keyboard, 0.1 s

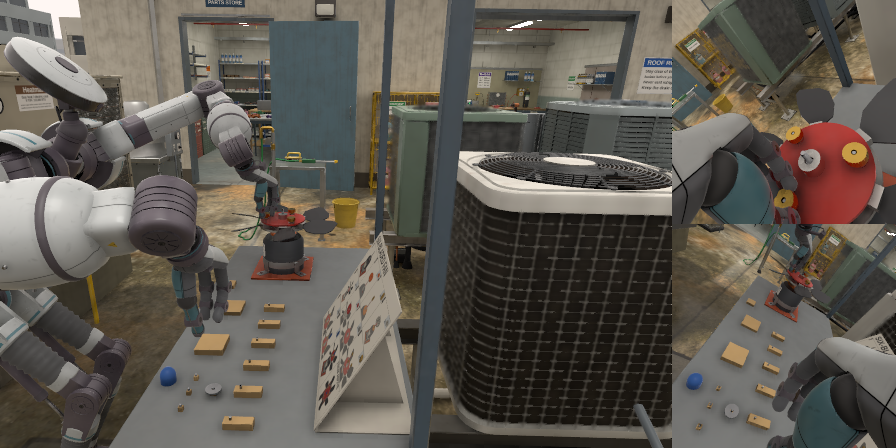R -222 393 664, 0 100 0, 20 0 98, 28, tips 21 34 153, 34 82 155, 9 82 154. L -233 423 1417, -1 100 0, -46 0 -89, 17, tips 22 -38 153, 34 -75 154, 9 -76 154. Base. Camera 637, 1 31 95, 100 -2 0

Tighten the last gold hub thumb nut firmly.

L> e12 x15 thumb 0 -1 -1 index 0 1 -1 middle 0 1 -1
